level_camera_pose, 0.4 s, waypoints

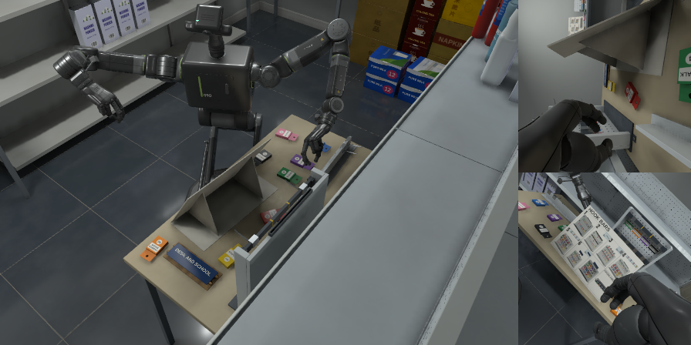R -537 933 1206, 7 100 -3, 91 -8 -40, 30, tips 15 37 124, 21 83 125, 0 83 126, -9 33 67, -19 34 61. L 229 1114 1160, 19 72 -67, 92 11 38, 26, tips 18 -51 120, 21 -95 125, 4 -89 125, -10 -33 67, -20 -34 60. Base. Camera 1279, 0 71 70, 100 0 0
R366733552507600497591492460030t500500500i500500500m500500500r500500500l500500500 L557778540519572433592511538026t500500500i500500500m500500500r500500500l500500500 B500500500

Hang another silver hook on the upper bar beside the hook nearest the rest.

R366733552507600497591492460029t500501500i501500500r500500501l501500500 L569787553508581441600490500025t500499499l501499500
